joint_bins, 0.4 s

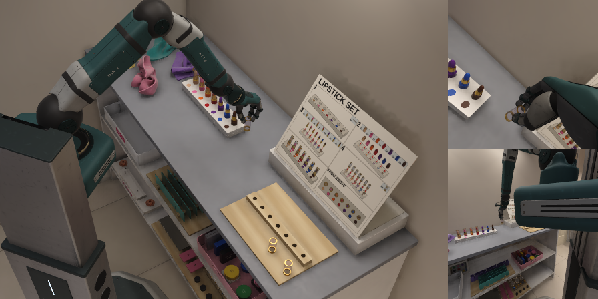R joints 37 49 102 -9 0, 548 -352 137, 1 -1 -100, 80 -60 1, 14, tips 16 32 124, 24 61 125, 6 62 126. Torso joints 779. Base. Camera -798 -753 1401, 66 24 -71, 35 -94 1

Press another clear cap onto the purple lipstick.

97 126 116 141 128 1 128 129 127 129 128 128 128 128 128 128 128 128 128
